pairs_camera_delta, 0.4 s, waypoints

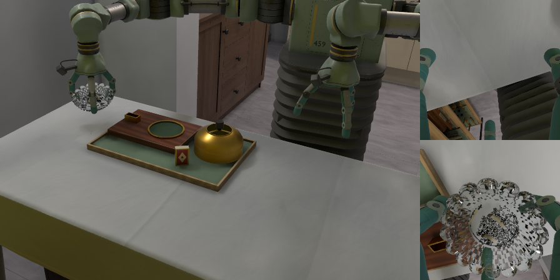R -350 -121 1336, -4 87 49, -23 -49 84, 101, tips 0 -65 147, 52 25 146, -48 22 146. L 297 -59 1090, -4 87 50, -95 -19 27, 142, tips 0 82 147, 71 -41 147, -71 -41 147. Base. Camera 1408, 4 -87 -49

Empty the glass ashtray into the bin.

R: position x=-2 y=+14 z=+10 grip=-15 thumb thumb_x=-1 thumb_y=+21 thumb_z=+0 index index_x=-25 index_y=-15 index_z=-1 middle middle_x=+22 middle_y=-12 middle_z=-2 | L: position x=+0 y=-1 z=+0 rotation rx=+0.0 ry=+0.0 rz=+0.1 | base forward=+0 left=+0 turn_left=+0.0
